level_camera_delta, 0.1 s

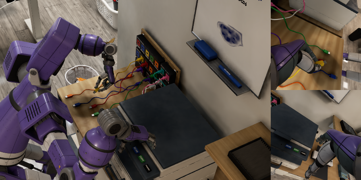R 54 1216 917, 0 100 0, 92 0 38, 96, tips 15 -12 123, 21 106 124, 4 106 125, -13 107 122. L -130 1579 1574, -68 64 -36, -72 -49 49, 2, tips 17 -34 124, 16 -58 125, 7 -45 63, -10 -43 56. Base. Camera 1675, 3 71 70, 100 -4 0

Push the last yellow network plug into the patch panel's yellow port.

R500500500 L525478513520481515498t502468485i506528485m500500500r500499500 B500500500
